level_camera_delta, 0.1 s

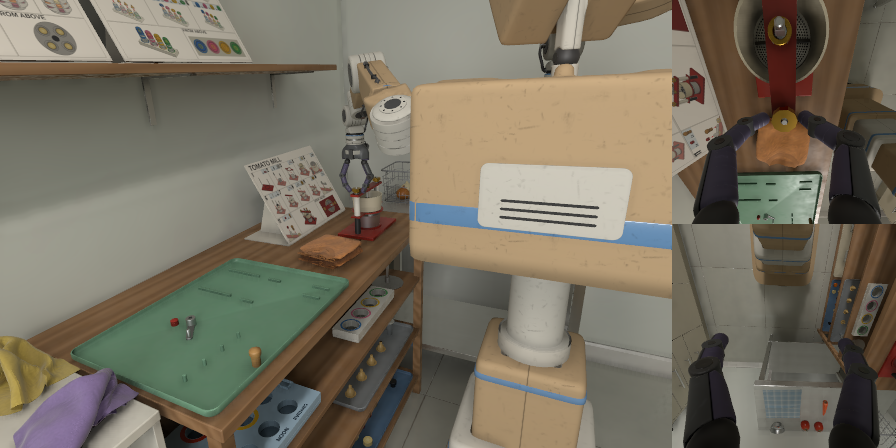R 473 190 941, 0 100 0, -88 0 47, 126, tips 0 -74 146, 0 74 147. L 50 346 1350, -1 100 0, 89 0 -46, 33, tips 0 25 146, 0 -25 147. Base. Camera 518, -2 33 94, 100 5 0

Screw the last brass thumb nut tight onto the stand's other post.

R500500500t500500500i500500500 L500500500500500500504t500502500i500499500
